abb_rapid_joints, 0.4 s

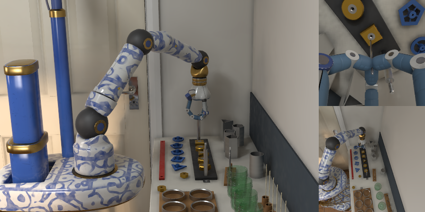R joints -42 35 2 80 -1 66 -74, 448 356 123, -1 -2 -100, -46 89 -1, 0, tips 0 -8 132, 7 4 133, -7 3 132. Torso joints 464. Base. Camera 326 -1633 720, -2 97 -26, 100 1 -3
MoveAbsJ [-41.6,35.2,1.6,79.8,-1.1,66.3,-73.9], vmax, fine, tool0;
g_MoveTo 0.0;
Set_thumb [0.0,-7.5,131.8];
Set_index [6.7,4.0,132.5];
Set_middle [-6.7,3.3,132.4];
Set_torso [464.2];
Set_base [0.0,0.0,0.0];

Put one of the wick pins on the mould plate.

MoveAbsJ [-40.0,35.7,2.4,82.4,0.2,62.4,-75.4], vmax, fine, tool0;
Set_thumb [0.0,-4.6,130.2];
Set_index [-1.3,-0.3,127.0];
Set_middle [2.2,1.9,126.9];
Set_base [0.0,0.1,0.0];
